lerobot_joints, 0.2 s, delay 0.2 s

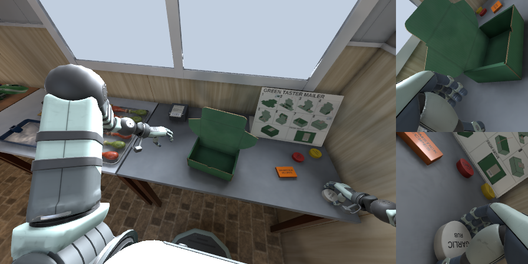R joints 112 68 3 75 -14 -11 -69, 455 -549 12, 3 0 -100, 100 8 3, 53, tips 12 2 104, 18 68 105, 3 68 105, -10 63 102. L joints 126 13 -30 104 -61 -3 -62, 492 257 151, 9 -11 -99, -63 76 -14, 45, tips 13 -11 104, 18 -67 105, 3 -68 105, -11 -68 102. Torso joints 766. Base. Camera 130 15 696, 64 14 -76, 21 -98 0
{"right_j1.pos": 112.3, "right_j2.pos": 67.7, "right_j3.pos": 2.5, "right_j4.pos": 75.3, "right_j5.pos": -14.2, "right_j6.pos": -10.6, "right_j7.pos": -68.7, "right_grip.pos": 66, "right_thumb_x.pos": 12.3, "right_thumb_y.pos": 1.9, "right_thumb_z.pos": 104.3, "right_index_x.pos": 17.9, "right_index_y.pos": 67.5, "right_index_z.pos": 104.9, "right_middle_x.pos": 3.3, "right_middle_y.pos": 67.7, "right_middle_z.pos": 104.9, "right_ring_x.pos": -10.2, "right_ring_y.pos": 62.9, "right_ring_z.pos": 102.2, "left_j1.pos": 126.2, "left_j2.pos": 13.1, "left_j3.pos": -30.4, "left_j4.pos": 104.0, "left_j5.pos": -61.1, "left_j6.pos": -3.4, "left_j7.pos": -61.6, "left_grip.pos": 55, "left_thumb_x.pos": 12.7, "left_thumb_y.pos": -10.6, "left_thumb_z.pos": 104.1, "left_index_x.pos": 17.9, "left_index_y.pos": -67.5, "left_index_z.pos": 105.0, "left_middle_x.pos": 3.0, "left_middle_y.pos": -68.0, "left_middle_z.pos": 104.8, "left_ring_x.pos": -10.8, "left_ring_y.pos": -67.7, "left_ring_z.pos": 102.2, "t1.pos": 766.0, "forward.pos": 0.0, "left.pos": 0.0, "turn_left.pos": 0.0}

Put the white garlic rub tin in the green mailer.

{"right_j1.pos": 119.6, "right_j2.pos": 68.4, "right_j3.pos": -1.8, "right_j4.pos": 78.1, "right_j5.pos": -12.1, "right_j6.pos": -10.6, "right_j7.pos": -69.9, "right_grip.pos": 46, "right_thumb_x.pos": 13.3, "right_thumb_y.pos": 23.4, "right_thumb_z.pos": 103.3, "right_index_x.pos": 17.0, "right_index_y.pos": 57.5, "right_index_z.pos": 104.0, "right_middle_x.pos": 3.1, "right_middle_y.pos": 60.7, "right_middle_z.pos": 103.8, "right_ring_x.pos": -10.2, "right_ring_y.pos": 61.8, "right_ring_z.pos": 102.2, "left_j1.pos": 126.3, "left_j2.pos": 13.1, "left_j3.pos": -30.5, "left_j4.pos": 104.1, "left_j5.pos": -61.1, "left_j6.pos": -3.4, "left_j7.pos": -61.7, "left_grip.pos": 55, "left_thumb_x.pos": 12.7, "left_thumb_y.pos": -10.2, "left_thumb_z.pos": 104.1, "left_index_x.pos": 17.7, "left_index_y.pos": -67.3, "left_index_z.pos": 105.2, "left_middle_x.pos": 3.0, "left_middle_y.pos": -68.0, "left_middle_z.pos": 104.8, "left_ring_x.pos": -10.8, "left_ring_y.pos": -67.9, "left_ring_z.pos": 102.3, "t1.pos": 766.0, "forward.pos": 0.0, "left.pos": 0.1, "turn_left.pos": 0.0}
